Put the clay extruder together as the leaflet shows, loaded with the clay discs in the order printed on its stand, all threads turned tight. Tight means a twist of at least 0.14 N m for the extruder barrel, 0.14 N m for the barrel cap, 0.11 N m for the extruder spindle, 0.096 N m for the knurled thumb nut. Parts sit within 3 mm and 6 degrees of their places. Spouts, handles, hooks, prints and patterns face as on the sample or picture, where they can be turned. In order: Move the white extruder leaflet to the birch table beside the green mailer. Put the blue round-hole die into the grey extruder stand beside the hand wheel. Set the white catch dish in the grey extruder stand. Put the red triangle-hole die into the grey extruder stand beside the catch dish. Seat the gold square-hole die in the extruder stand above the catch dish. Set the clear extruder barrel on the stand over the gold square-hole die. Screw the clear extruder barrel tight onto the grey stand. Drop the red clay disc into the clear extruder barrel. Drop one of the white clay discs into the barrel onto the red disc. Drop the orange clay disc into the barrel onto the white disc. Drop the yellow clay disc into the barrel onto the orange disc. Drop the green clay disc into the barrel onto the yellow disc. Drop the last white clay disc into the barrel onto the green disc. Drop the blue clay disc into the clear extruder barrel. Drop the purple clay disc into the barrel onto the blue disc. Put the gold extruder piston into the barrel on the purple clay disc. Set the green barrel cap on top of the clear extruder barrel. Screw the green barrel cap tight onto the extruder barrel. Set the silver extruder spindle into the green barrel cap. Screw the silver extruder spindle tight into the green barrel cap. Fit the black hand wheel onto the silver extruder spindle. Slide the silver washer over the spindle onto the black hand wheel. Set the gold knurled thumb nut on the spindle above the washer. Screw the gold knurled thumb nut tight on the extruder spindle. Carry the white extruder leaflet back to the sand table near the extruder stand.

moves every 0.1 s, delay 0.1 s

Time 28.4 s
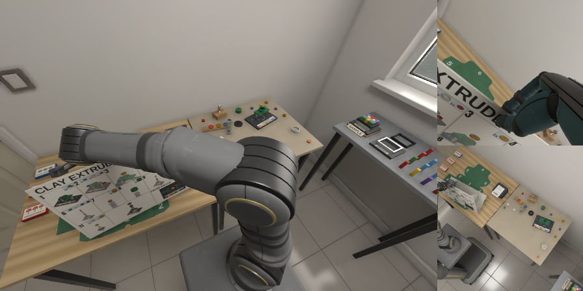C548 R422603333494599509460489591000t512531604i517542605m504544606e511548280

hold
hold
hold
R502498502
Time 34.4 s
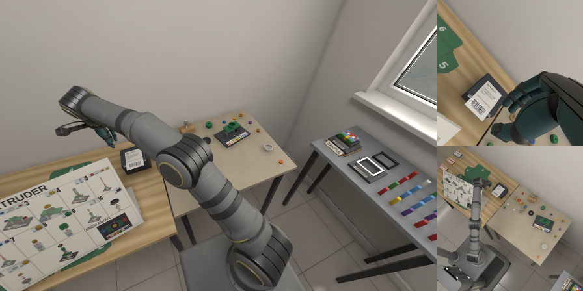C548 R406614359509599485459517590026t513520605i517559606m504559606e481570303

B505476500
B503488500
hold
hold
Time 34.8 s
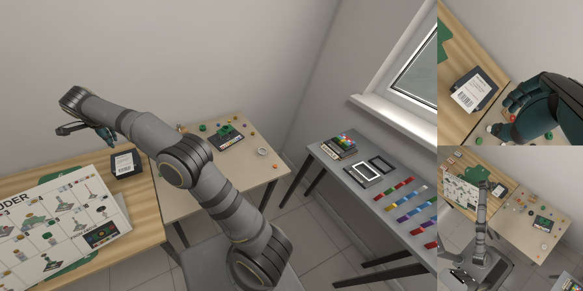C548 R406613359509599485459517590026t513520605i517559606m504559606e482570304

hold
hold
R507502507
R513507515t500494500i500505500m500505500
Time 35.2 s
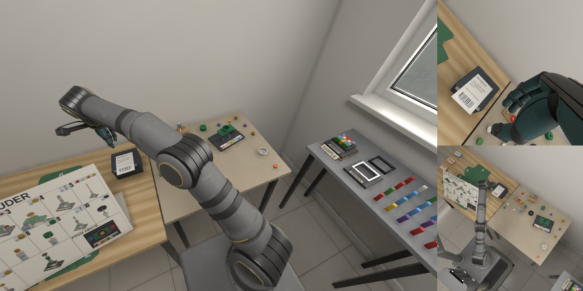C548 R406614359509599486459517590026t513520605i517559606m504559606e483570305

R522514527501499501500t500493500i500506500m500506500
R529520537502498502500
R535525544503497503500
R538528546504496503500
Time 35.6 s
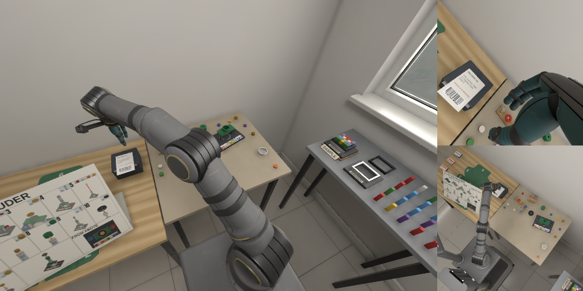C548 R413619368508599487458515589038t512514605i517565606m504565606e487568307

R539530547504496503500
R539531547504496504500
R538532547504496504500
R538533546504496504500
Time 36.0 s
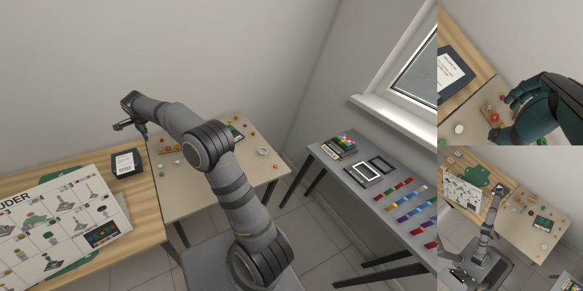C548 R426629384505600492453510588039t512513605i517565606m504565606e494567312

R538535545504496504500
R537536545504496504500
R536538544503496504500
R535539543504496503500
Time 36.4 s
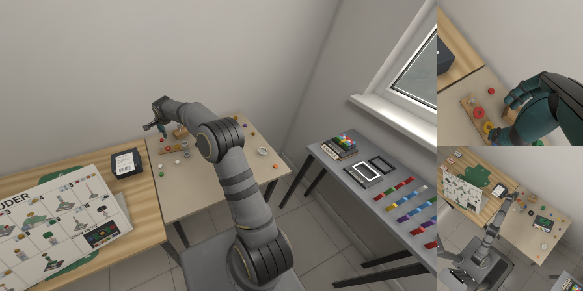C548 R438641400501600496448504586039t512513605i517565606m504565606e500571320

R534541541504496504500
R532544538504496504500
R526548531
R518549523
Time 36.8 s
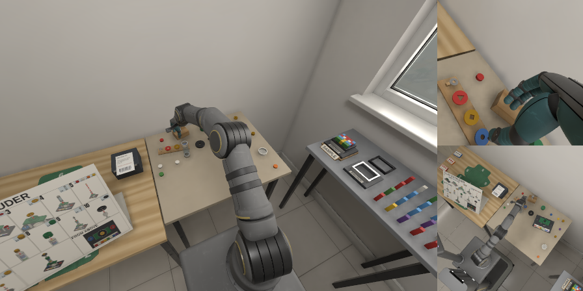C548 R449656413497600500444498583039t512513605i517565606m504565606e506581330

R510543512501499501500
R505533505
R502520501
hold
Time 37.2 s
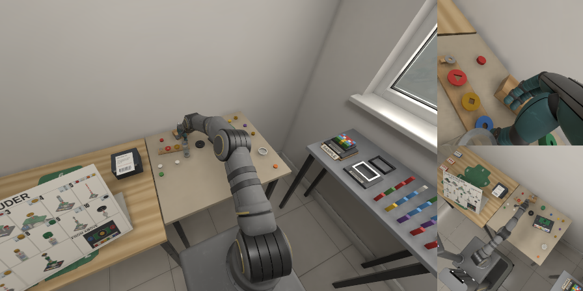C548 R452670418496600501443497582039t512513605i517565606m504565606e508592335

hold
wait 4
R500499499
R499499499
hold
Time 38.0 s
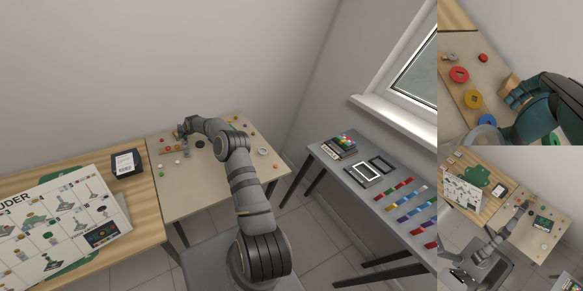C548 R452671418496600501443497582039t512513605i517565606m504565606e508593336

hold
hold
R501505500
R502511501
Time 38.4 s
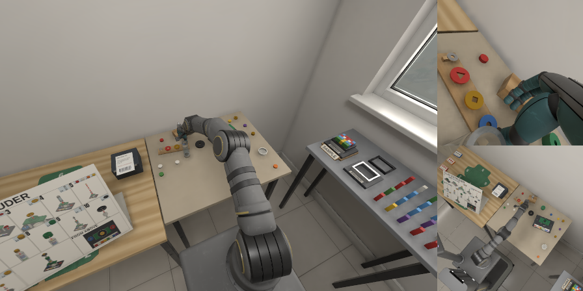C548 R452671418496600501443497582039t512513605i517565606m504565606e508593336

R502519501
R502524501
R501523501
R501519500
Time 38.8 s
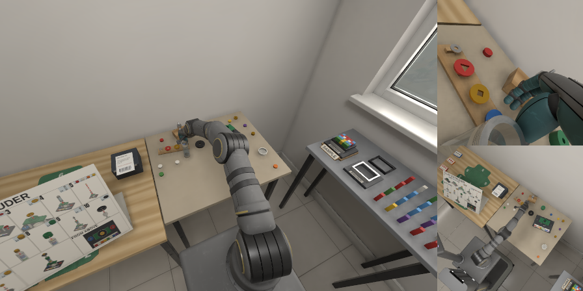C548 R453678418496600501443497582039t512513605i517565606m504565606e508597336

R501511500
hold
hold
hold
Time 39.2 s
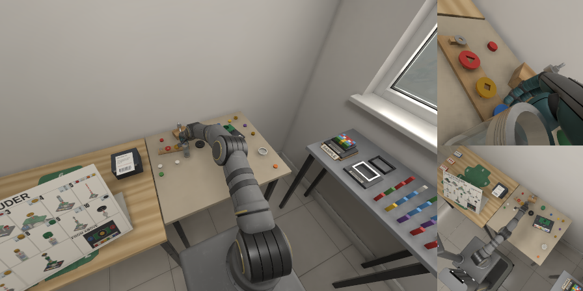C548 R453681418496600501443497582039t512513605i517565606m504565606e507600337

R500500500t500504500i500496500m500497500
Rt500506500i500493500m500494500
Rt500506500
Rt500505500i500493500m500494500
Rt500505500i500493500m500494500
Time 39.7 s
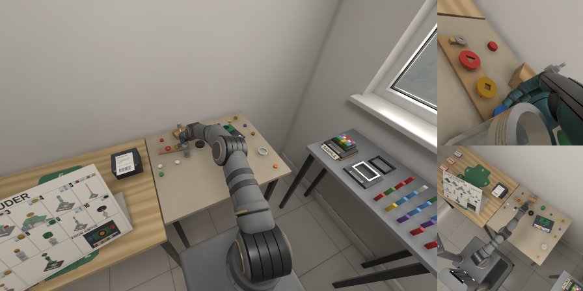C548 R453682418496600501443497582028t513518605i517559606m504560606e507600337

R501498500t500499500i500498500m500494500
R502493500t500505499i500496499m500499499
R506486501500499500500t501510498i500494498
R518479504500498500500t501515496i500493497m500499498
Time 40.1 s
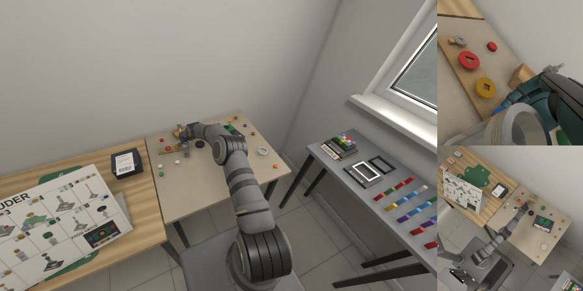C548 R453680418496600501443497582026t512517605i517556606m504557606e507600337

R532477507500497500500t501513497i500493498m500497499
R547480510500497500500t501513497i500491498m500495499
R555485512500496500500t501512498
R560490513500496500500
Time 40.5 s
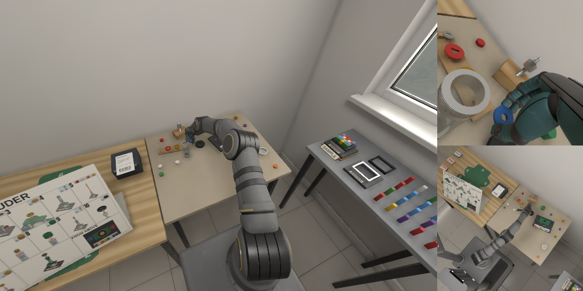C548 R464674420496600501441497580025t513520604i518556606m504558606e515595337

R561495513500496500500
R560500512500496500500
R556504511500496500500
R544507509
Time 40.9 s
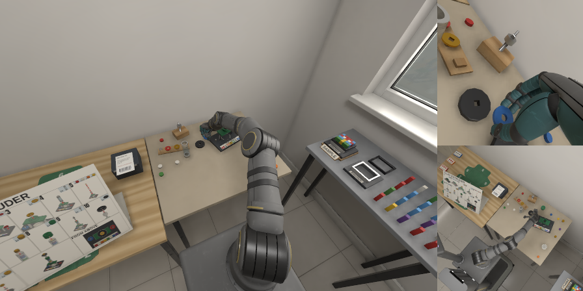C548 R484672425496600501437497578025t513519605i518556606m504557605e529596338

R530509506
R516507503
hold
hold
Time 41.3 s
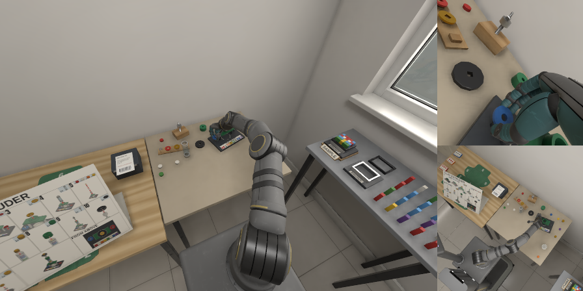C548 R494675427496600501436497576025t513519605i518556606m504557605e535600338

R500500500
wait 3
R500501500
R500502500
R500503500
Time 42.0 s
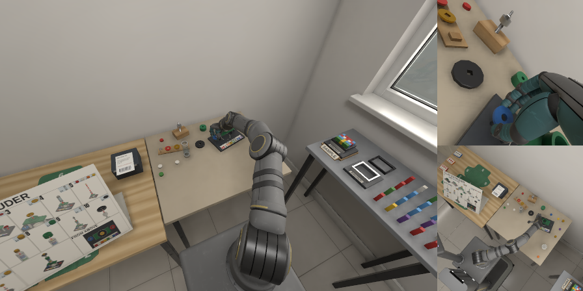C548 R494675427496600501436497576025t513519605i518556606m504557605e535601338

R500503500
R500504500
R500504500
R500504500
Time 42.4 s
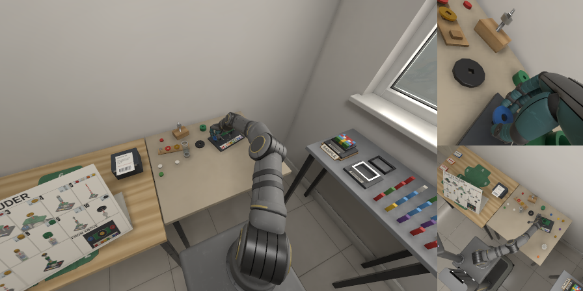C548 R494677427496600501436497576025t513519605i518556606m504557605e535602338

R500503500
R500503500
R500503500
R500505500t502513497i499492498
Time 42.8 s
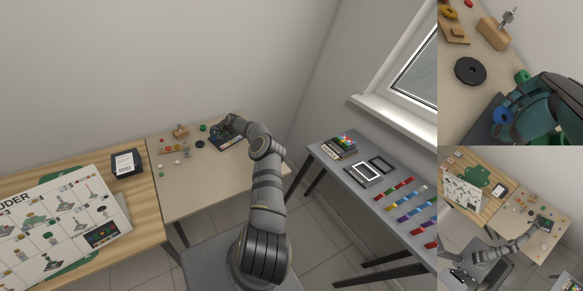C548 R494678427496600501436497576025t513519605i518556606m504557605e535602338

R500506500
R501507500
R501507500
hold
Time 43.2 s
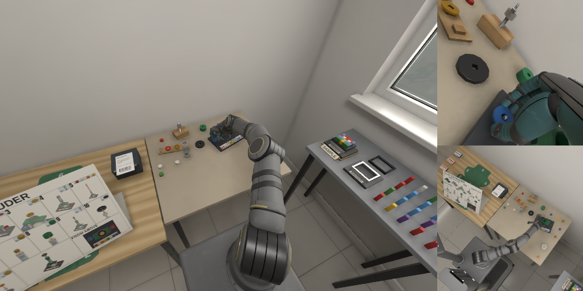C548 R494680427496600501436497576025t513519605i518556606m504557605e535604339

R500502500
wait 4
R499501500
hold
hold
R500501500500499500500t501510498i499493498m500497499
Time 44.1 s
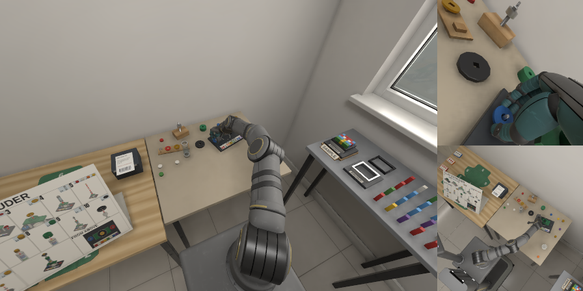C548 R494681427496600501436497576025t513519605i518556606m504557605e534605339

Rt500503500i500498500m500499500
Rt500499500i500501500m500501500
R500500500t500499500i500501500m500501500
R500494498t500498500i500502500m500502500
R499486494t500497500i500502500m500502500
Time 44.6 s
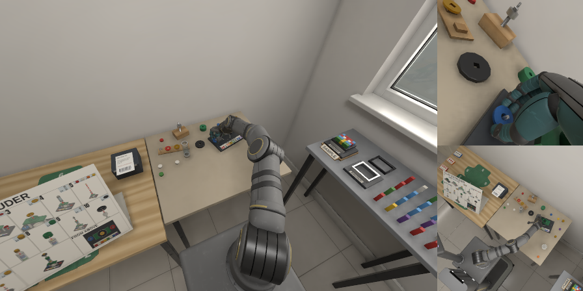C548 R494681427496600501435497576027t513518605i518558606m503559606e534605339

R501472488t500494500i500506500m500505500
R504461481i500507499m500506499e519460487
R507455475t500498499m500504499
R509455473
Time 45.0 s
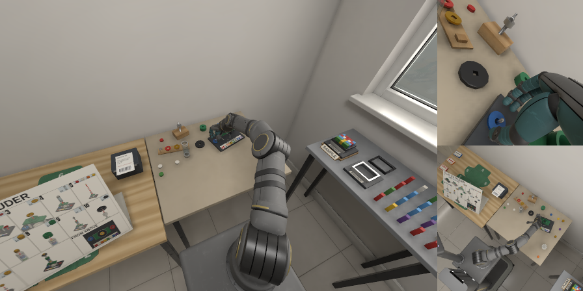C548 R495674423496600501435497576037t513513605i518563606m503563606e538596337

R508464476t500501500i500501500
R506475482
R504486489i500499500
hold
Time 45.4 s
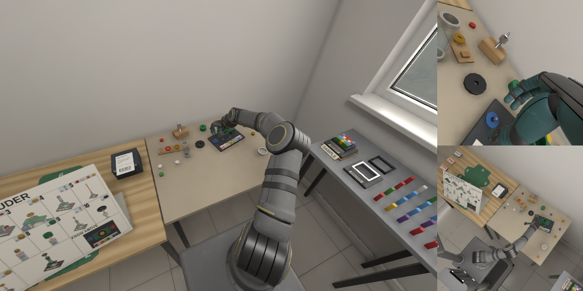C548 R497661415496600501435497576039t513513604i518566605m503565605e543583330

hold
hold
hold
B503497500
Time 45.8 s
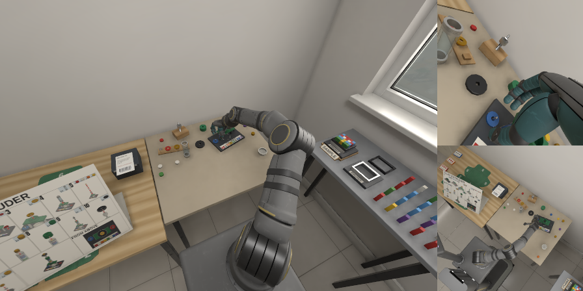C548 R498659414496600501435497576039t513514605i518565605m503565605e544582329

B511489500
B522478500
B531469500
B537463500
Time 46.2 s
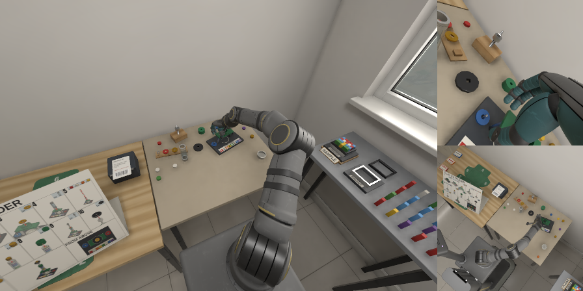C548 R498659414496600501435497576039t513514605i518565605m503565605e544582327

B538462500
B535466500
B527473501
B517483501
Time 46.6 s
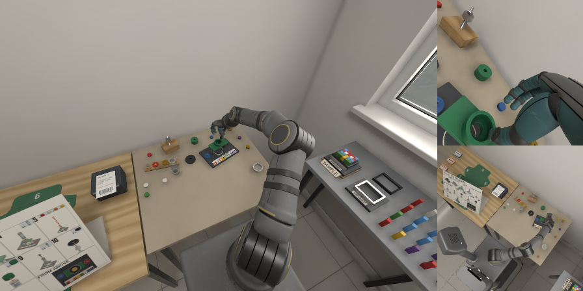C548 R498660414496600501435497576039t513514605i518565605m503565605e543582326

B509493500
B513499499
B527501500
B541500500
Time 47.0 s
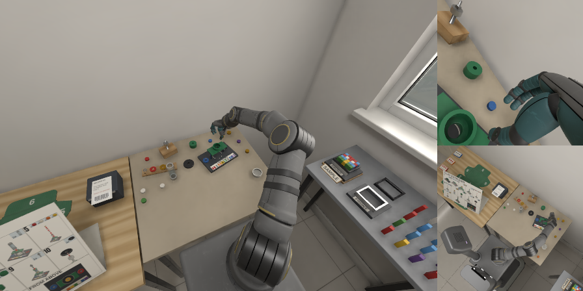C548 R497659415496600501435496576039t513514605i518565605m503565605e544582329

B546500500
B542500500
B529500500
B512500500
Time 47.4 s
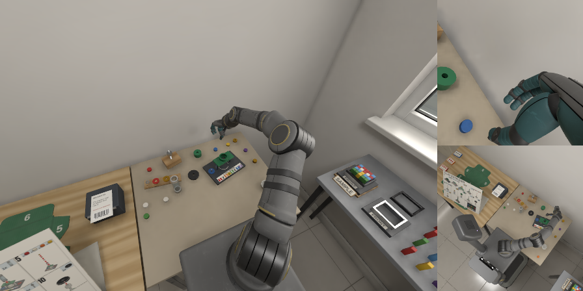C548 R498660414496600501435497576039t513514605i518565605m503565605e545582326

hold
hold
hold
hold
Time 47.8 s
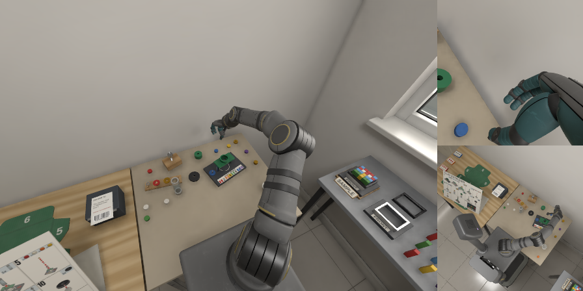C548 R498659414496600501435497576039t513514605i518565605m503565605e544582329

hold
hold
R505498494500499500500t500497500i500503500m500503500
R512496488500498500500t500491500i500509500m500509500
R522497477500493500500
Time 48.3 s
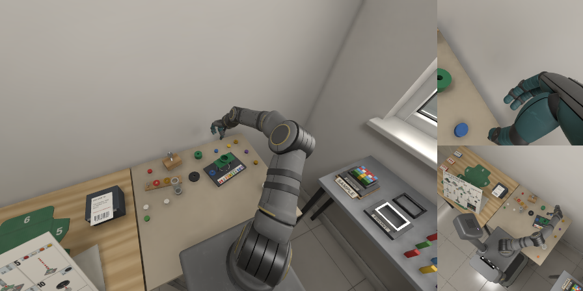C548 R498659414496600501435497576040t513513605i518565605m503566605e545581329

R530499468500488500500
R536502462500483500500
R538504460500479500500
R539506460500477500500
